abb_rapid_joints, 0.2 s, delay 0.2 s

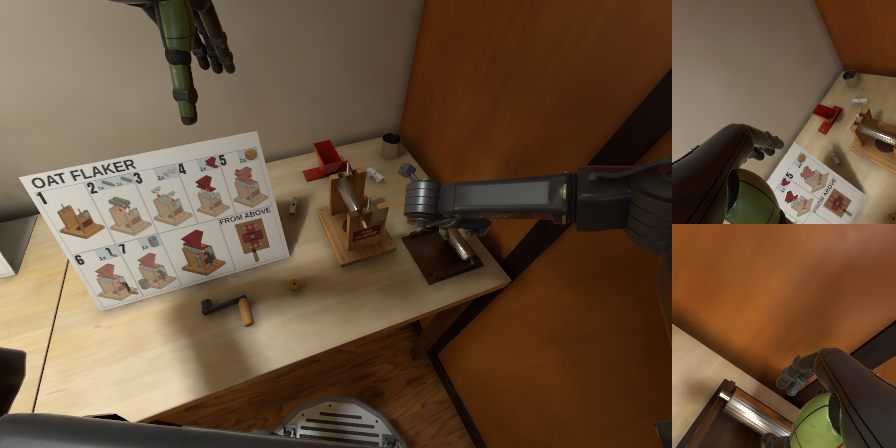R joints 87 26 -117 92 -129 98 -41, 527 -242 882, 10 -20 -97, 41 -89 23, 49, tips 15 15 124, 23 79 126, 6 79 125, -10 40 66, -21 39 60. L joints 98 43 -50 115 78 -116 62, 425 186 1251, 0 0 -100, -100 0 0, 96, tips 15 12 123, 21 -106 124, 4 -106 125, -13 -107 122, -28 -104 102. Torso joints 459. Base. Head 5 52. Camera 99 7 1421, 61 5 -79, 9 -100 0
T_ROB_R: MoveAbsJ [86.8,26.4,-117.3,91.8,-129.5,98.3,-40.6], vmax, fine, tool0;
T_ROB_R: g_MoveTo 49.2;
T_ROB_R: Set_thumb [14.7,14.8,124.1];
T_ROB_R: Set_index [23.5,78.8,125.5];
T_ROB_R: Set_middle [6.2,79.2,125.3];
T_ROB_R: Set_ring [-9.5,40.3,66.0];
T_ROB_R: Set_little [-21.3,39.0,59.8];
T_ROB_L: MoveAbsJ [97.8,43.3,-49.5,115.4,78.1,-115.6,61.9], vmax, fine, tool0;
T_ROB_L: g_MoveTo 96.0;
T_ROB_L: Set_thumb [15.0,12.0,123.1];
T_ROB_L: Set_index [21.1,-105.6,124.2];
T_ROB_L: Set_middle [4.0,-106.2,125.3];
T_ROB_L: Set_ring [-12.6,-106.9,121.5];
T_ROB_L: Set_little [-28.2,-104.4,102.2];
Set_torso [458.9];
Set_base [0.0,0.0,0.0];
Set_head [4.9,51.8];

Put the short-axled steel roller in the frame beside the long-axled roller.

T_ROB_R: MoveAbsJ [82.9,25.1,-119.0,87.4,-132.0,94.6,-40.0], vmax, fine, tool0;
T_ROB_R: g_MoveTo 49.3;
T_ROB_R: Set_thumb [14.8,14.5,124.1];
T_ROB_R: Set_index [23.5,79.0,125.6];
T_ROB_R: Set_middle [6.2,79.0,125.3];
T_ROB_R: Set_ring [-9.5,39.5,65.5];
T_ROB_R: Set_little [-21.3,39.4,59.1];
